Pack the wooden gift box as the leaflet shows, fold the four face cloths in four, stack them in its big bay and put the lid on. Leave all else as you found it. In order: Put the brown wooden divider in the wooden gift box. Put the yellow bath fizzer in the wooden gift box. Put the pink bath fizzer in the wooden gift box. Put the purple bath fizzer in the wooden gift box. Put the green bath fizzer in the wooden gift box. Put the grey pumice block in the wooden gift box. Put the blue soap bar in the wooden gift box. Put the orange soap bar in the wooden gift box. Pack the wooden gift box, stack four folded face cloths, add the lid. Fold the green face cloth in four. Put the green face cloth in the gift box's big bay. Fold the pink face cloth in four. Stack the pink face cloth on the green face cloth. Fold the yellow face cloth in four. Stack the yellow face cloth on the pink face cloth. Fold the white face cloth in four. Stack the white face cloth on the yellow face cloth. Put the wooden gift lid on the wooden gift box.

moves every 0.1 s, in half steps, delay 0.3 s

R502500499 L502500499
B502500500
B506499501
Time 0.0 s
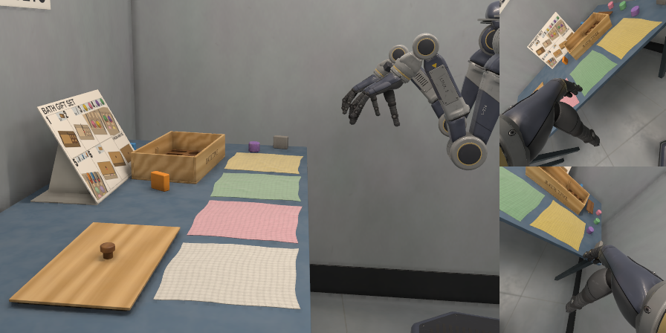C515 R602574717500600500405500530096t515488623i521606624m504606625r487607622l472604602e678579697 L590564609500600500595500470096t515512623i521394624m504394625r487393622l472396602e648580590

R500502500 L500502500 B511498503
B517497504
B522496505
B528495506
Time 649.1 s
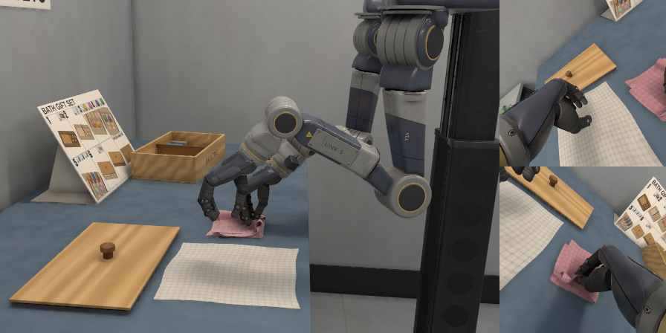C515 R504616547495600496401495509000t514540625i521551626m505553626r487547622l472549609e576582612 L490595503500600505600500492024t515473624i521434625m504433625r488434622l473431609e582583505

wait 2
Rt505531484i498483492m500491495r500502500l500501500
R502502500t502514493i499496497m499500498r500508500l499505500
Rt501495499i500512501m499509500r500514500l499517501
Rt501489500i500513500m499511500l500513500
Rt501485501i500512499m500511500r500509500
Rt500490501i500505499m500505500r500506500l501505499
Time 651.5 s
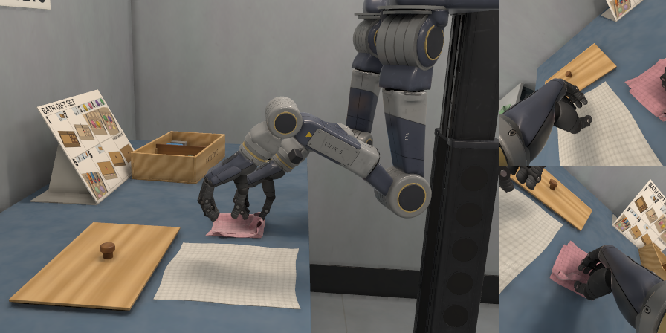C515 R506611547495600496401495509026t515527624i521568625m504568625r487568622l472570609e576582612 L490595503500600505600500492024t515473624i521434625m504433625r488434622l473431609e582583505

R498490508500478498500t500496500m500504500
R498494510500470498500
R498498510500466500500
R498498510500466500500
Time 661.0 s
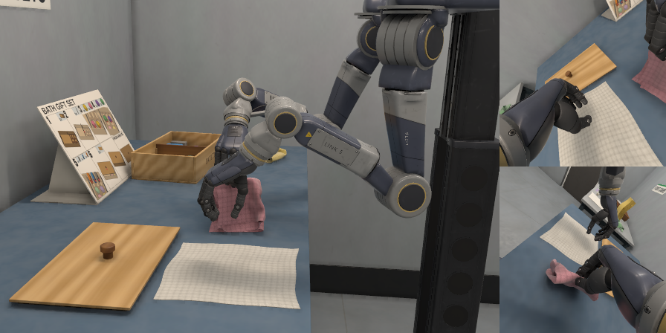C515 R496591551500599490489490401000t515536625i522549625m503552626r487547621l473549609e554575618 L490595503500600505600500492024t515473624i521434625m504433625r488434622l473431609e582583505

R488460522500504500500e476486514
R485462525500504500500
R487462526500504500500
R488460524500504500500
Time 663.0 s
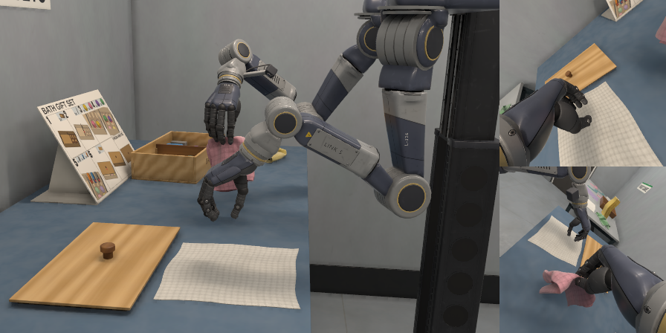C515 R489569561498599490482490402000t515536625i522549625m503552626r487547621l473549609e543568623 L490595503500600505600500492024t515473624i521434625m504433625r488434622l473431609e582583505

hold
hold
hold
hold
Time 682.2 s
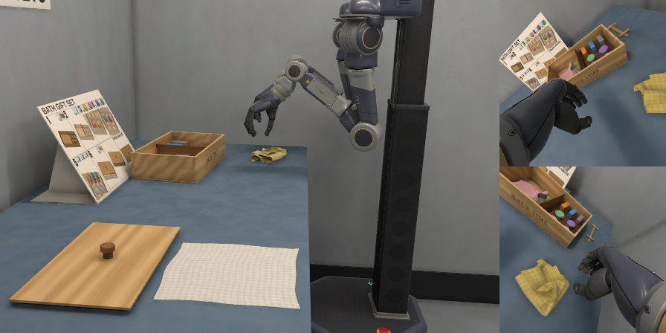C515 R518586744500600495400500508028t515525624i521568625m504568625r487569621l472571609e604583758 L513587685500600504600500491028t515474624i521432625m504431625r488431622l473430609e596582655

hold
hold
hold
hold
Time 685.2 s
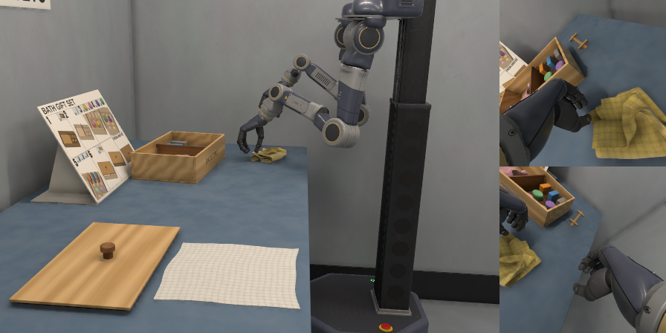C515 R524586772500600495400500508030t515524624i521569625m504569625r487570621l472572609e608582756 L504611719504600502597497475018t515470624i521437625m504437626r488436622l473434609e574582652

L500518498
L500518498
L502516499
L502514499
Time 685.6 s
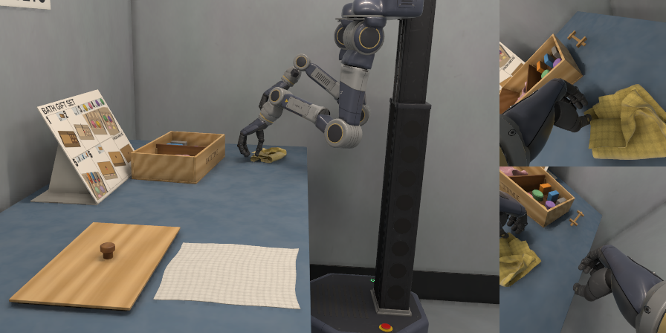C515 R524586772500600495400500508030t515524624i521569625m504569625r487570621l472572609e608582756 L505615719504600502597496475018t515470624i521437625m504437626r488436622l473434609e576582652

L500510500
L500506500
hold
hold
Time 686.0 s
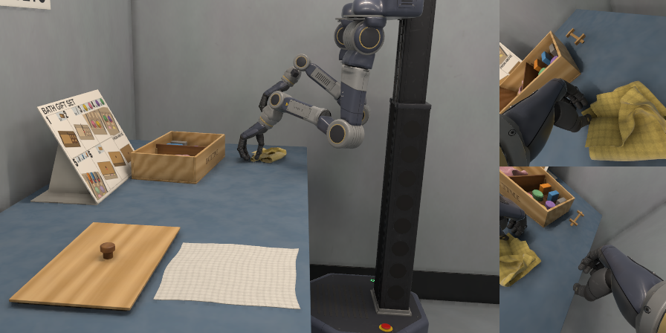C515 R524586772500600495400500508030t515524624i521569625m504569625r487570621l472572609e608582756 L505618719504600502597497475018t515470624i521437625m504437626r488436622l473434609e578582652

hold
Lt500499500
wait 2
Lt500495500i500504501m500505500r500505500l500505500
L502502499
Lt500495500i500505500m500506500r500505500l500505500
Lt500495500i500507500m500506500r500505500l500505500
L502502500t500495500i500507500m500506500r500505500l500505500
Lt500494500i500507500m500506500r500505500l500505500
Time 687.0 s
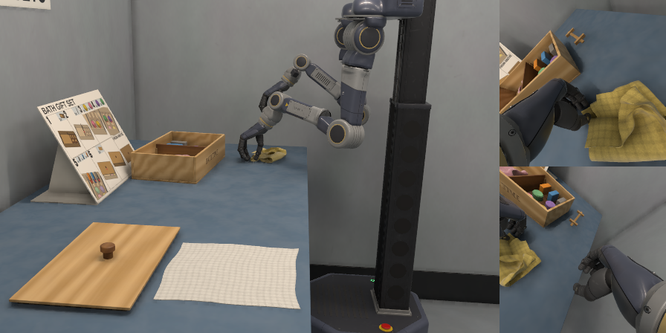C515 R524586772500600495400500508030t515524624i521569625m504569625r487570621l472572609e608582756 L505618719504600502597497475011t515466625i521440626m504441626r488440622l473438609e578582652

Lt500493499i500508498m500506499r500506500l500505500
Lt500492499i500507498m500506499r500505500l500505500
Li500504499m500501500r500506500l500506500
Lt502481494i499510497m500503498
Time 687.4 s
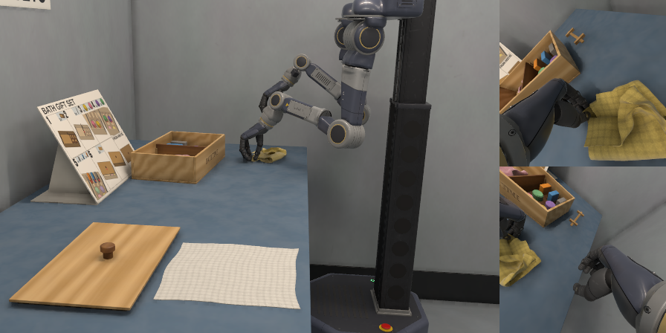C515 R524586772500600495400500508030t515524624i521569625m504569625r487570621l472572609e608582756 L505618719504600502597497475001t515464625i521447626m504448626r488446622l472444609e578582652

Lt503468486i498517493m501507496
Lt505461479i497522489m501510494
hold
hold
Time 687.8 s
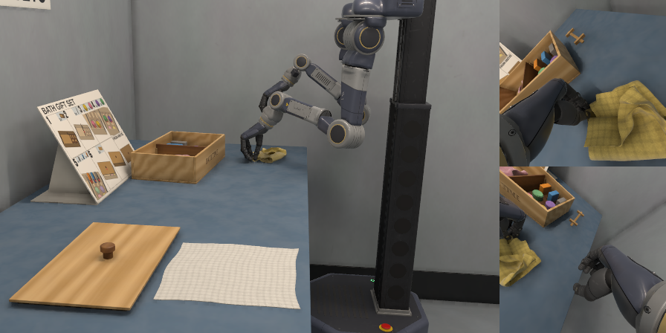C515 R524586772500600495400500508030t515524624i521569625m504569625r487570621l472572609e608582756 L505618719504600502597497475000t515462626i522448626m504450626r488452622l472450609e578582652

L502502499
hold
Lt506464481
L502502500
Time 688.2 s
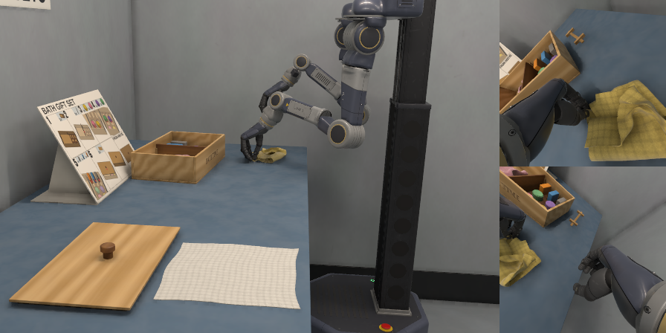C515 R524586772500600495400500508030t515524624i521569625m504569625r487570621l472572609e608582756 L505618719504600502597497475000t514460625i521448626m505450625r488453622l472451609e578582652

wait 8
L500496498
L500490498
L499484498
L497478495
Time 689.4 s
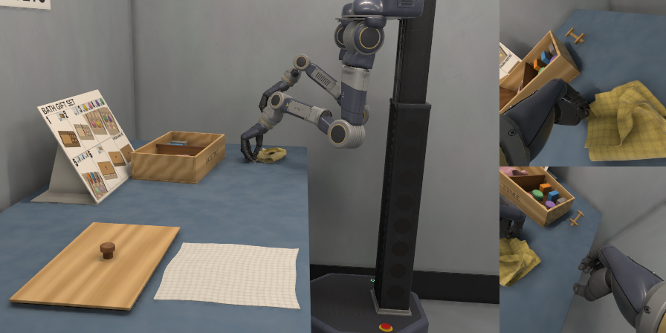C515 R524586772500600495400500508030t515524624i521569625m504569625r487570621l472572609e608582756 L505618719504600502597497475000t514459625i521448626m505450625r488453622l472451609e579582652

L497476495
L497476495
L499482496
L499488498
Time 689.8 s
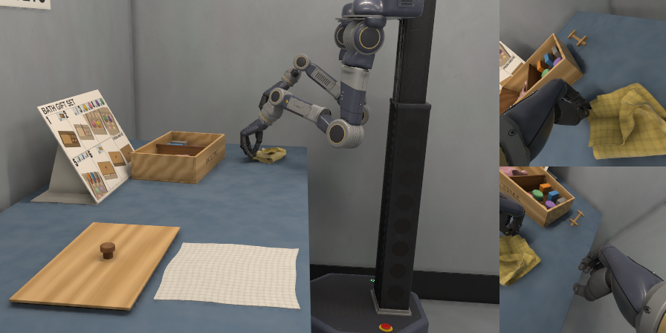C515 R524586772500600495400500508030t515524624i521569625m504569625r487570621l472572609e608582756 L505614718504600502597497475000t514459625i521448626m505450625r488453622l472451609e577582652

L499494498
L500498498
hold
hold
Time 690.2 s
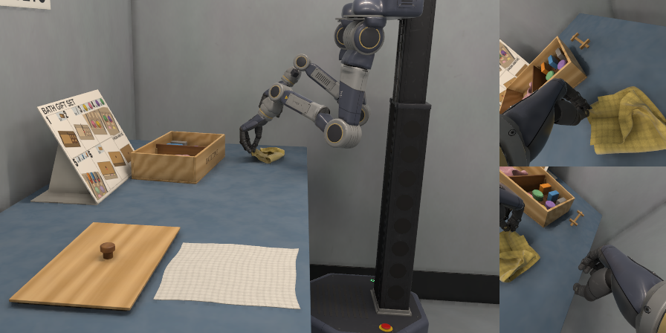C515 R524586772500600495400500508030t515524624i521569625m504569625r487570621l472572609e608582756 L504610717504600502597497475000t514459625i521448626m505450625r488453622l472451609e576582652

hold
L502490499
L503478497501498502500e493498494
L501464496502496507500
L501456494502496507500
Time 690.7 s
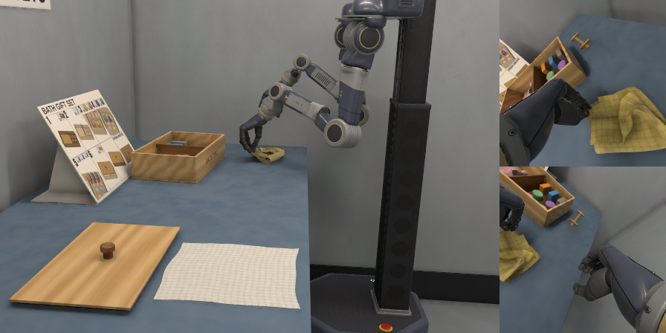C515 R524586772500600495400500508030t515524624i521569625m504569625r487570621l472572609e608582756 L504610717504600502597497475000t514459625i521448626m505450625r488453622l472451609e575582652

L504450493502496507500
L504450493502494507500
L504450493502494509500
L502450490502494509500
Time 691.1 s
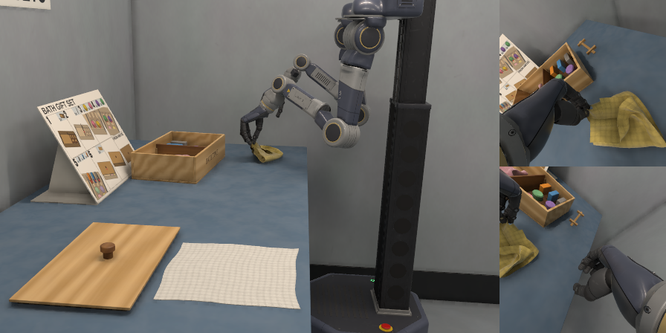C515 R524586772500600495400500508030t515524624i521569625m504569625r487570621l472572609e608582756 L504601716500600503597501478000t514459625i521448626m505450625r488453622l472451609e574582651

L502450484502494509500
L500450477502494509500
L499450473500494508500
L499448473499494510500
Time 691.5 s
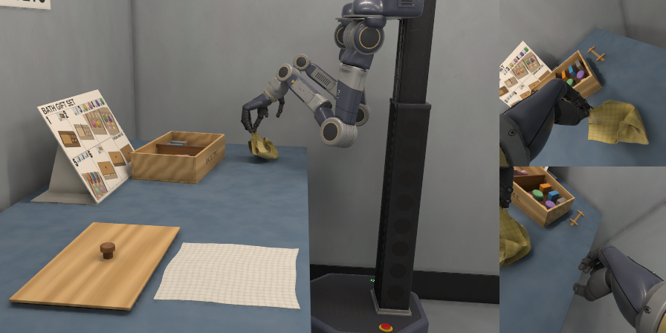C515 R524586772500600495400500508030t515524624i521569625m504569625r487570621l472572609e608582756 L504589714493600505598508482000t514459625i522448626m505450625r488453622l472451609e572581651

L499448473501494511500
L499448473502494509500
L499448473502494509500e475492492
L501452473501496511500e475492492
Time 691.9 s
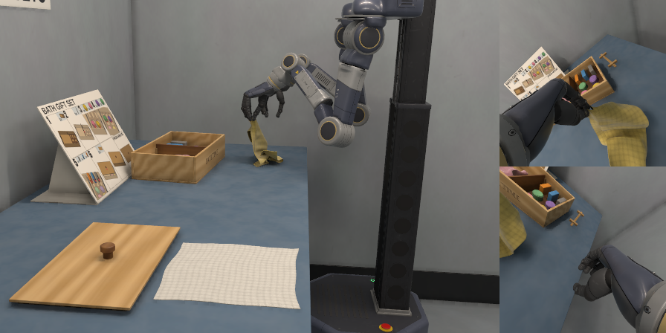C515 R524586772500600495400500508030t515524624i521569625m504569625r487570621l472572609e608582756 L504578708485599505598515487000t514459625i522448626m505450625r488453622l472451609e570581651

L500462477500496508500e481494495
L500472484500496506500
L501484494
hold
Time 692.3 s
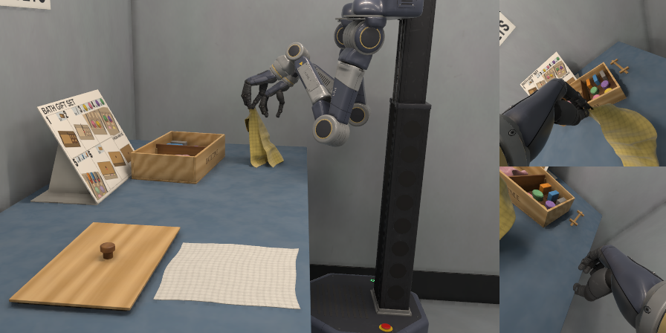C515 R524586772500600495400500508030t515524624i521569625m504569625r487570621l472572609e608582756 L503567702478597506597522491000t514459625i522448626m505450625r488453622l472451609e566579650

hold
L500502498
hold
hold
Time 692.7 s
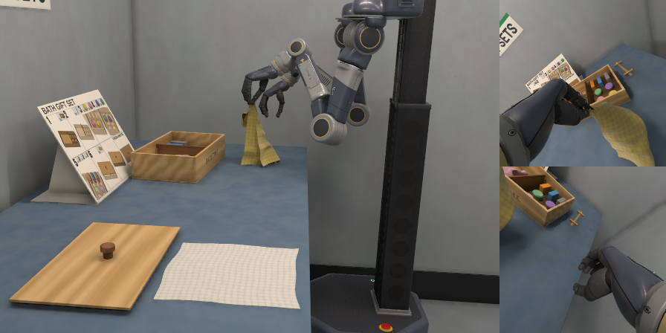C515 R524586772500600495400500508030t515524624i521569625m504569625r487570621l472572609e608582756 L503564701476597506597524492000t514459625i522448626m505450625r488453622l472451609e564579649

L502502500
hold
hold
hold
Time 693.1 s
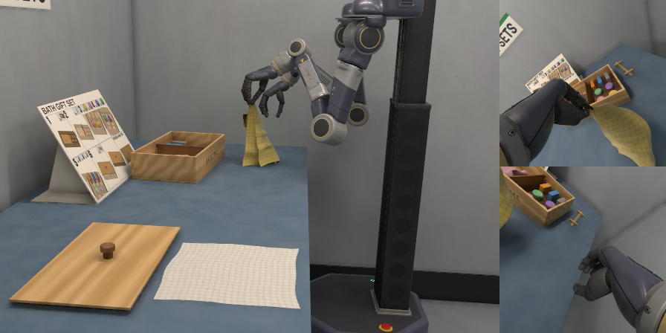C515 R524586772500600495400500508030t515524624i521569625m504569625r487570621l472572609e608582756 L503564701476597506597524492000t514459625i522448626m505450625r488453622l472451609e564579649

hold
hold
hold
hold
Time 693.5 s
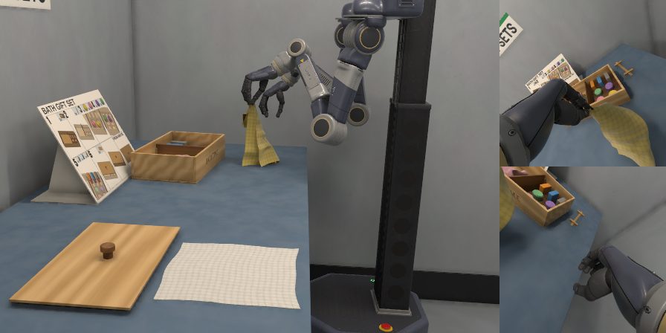C515 R524586772500600495400500508030t515524624i521569625m504569625r487570621l472572609e608582756 L503564701476597506597524492000t514459625i522448626m505450625r488453622l472451609e564579649

hold
hold
hold
hold
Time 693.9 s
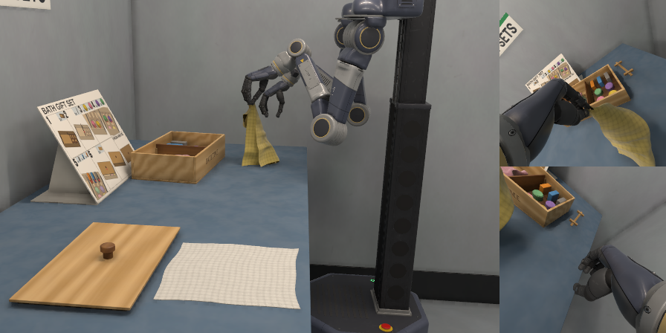C515 R524586772500600495400500508030t515524624i521569625m504569625r487570621l472572609e608582756 L503564701476597506597524492000t514459625i522448626m505450625r488453622l472451609e564579649

hold
hold
hold
L503494495500506500500
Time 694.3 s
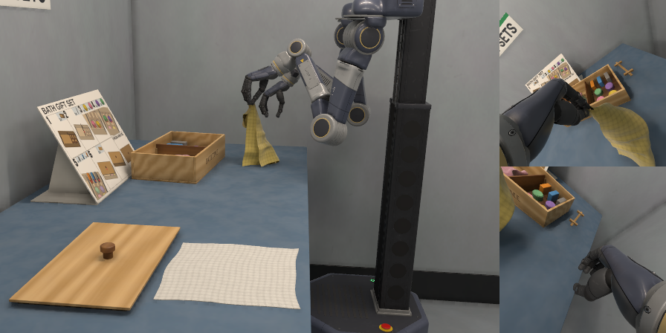C515 R524586772500600495400500508030t515524624i521569625m504569625r487570621l472572609e608582756 L503564701476597506597524492000t514459625i522448626m505450625r488453622l472451609e564579649

L503486486500514500500
L505480479500524500500
L509474473500530500500
L507470471500532500500
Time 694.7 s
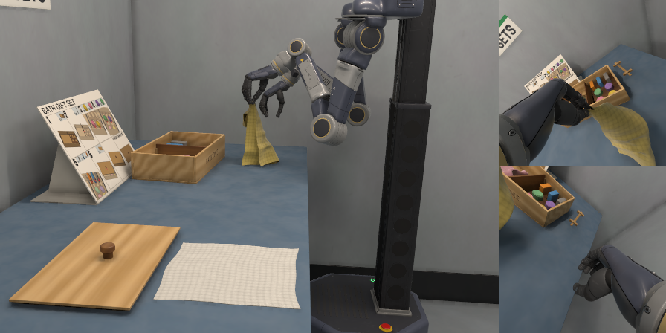C515 R524586772500600495400500508030t515524624i521569625m504569625r487570621l472572609e608582756 L503563700476597506596524489000t514459625i522448626m505450625r488453622l472451609e564579649

L507470471500534500500
R502502500 L507470473500534500500
L509472473500532500500t506465481
L509472471500532500500
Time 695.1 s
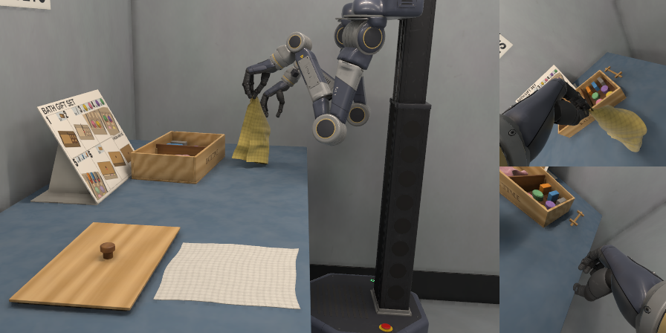C515 R524586772500600495400500508030t515524624i521569625m504569625r487570621l472572609e608582756 L504557695479597511591524468000t514459624i522449626m505450625r488453622l472451609e564578646

L507472471500534500500
L508476467499534498500
L510482461499532498500i497522490
L511488455499530498500e492484465
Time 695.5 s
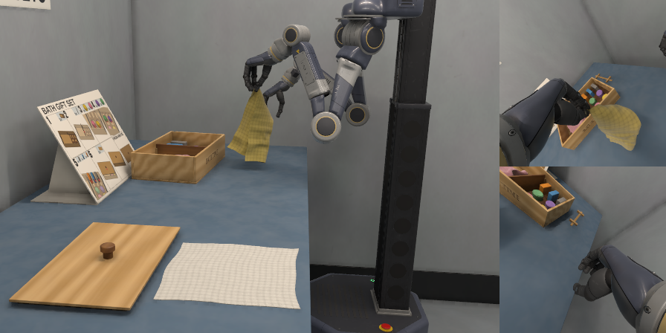C515 R524586772500600495400500508030t515524624i521569625m504569625r487570621l472572609e609582756 L506550689481597516580524446000t513458624i522449626m505450625r488453622l472451609e560576640

L512490453499530498500e495480455
L512490452497530497500e499476448
L510490451497530497500e501472447
L510490451497532497500e503472449
